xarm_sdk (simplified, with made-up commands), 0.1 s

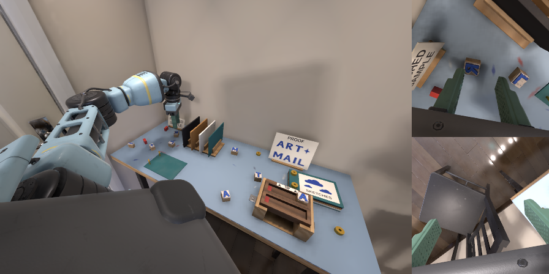R 388 -190 324, 0 0 -100, 0 100 0, 110. L 397 700 86, 1 0 -100, -60 -80 0, 41. Base. Head 57 35. Camera 174 74 453, 44 69 -57, 84 -54 0
right.set_servo_cartesian([388.0, -190.2, 324.2, 179.9, 0.0, 179.9])
right.set_gripper_position(850)
left.set_servo_cartesian([396.8, 700.1, 86.1, -179.8, -0.3, -36.9])
left.set_gripper_position(321)
base.move(0.0, 0.0, 0.0)
head.move(57.4, 34.8)

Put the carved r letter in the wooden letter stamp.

right.set_servo_cartesian([388.0, -190.3, 324.2, 179.9, 0.0, 179.9])
left.set_servo_cartesian([393.9, 715.3, 64.9, -179.8, -0.3, -35.9])
base.move(-0.2, 0.2, 0.0)
head.move(57.3, 34.9)
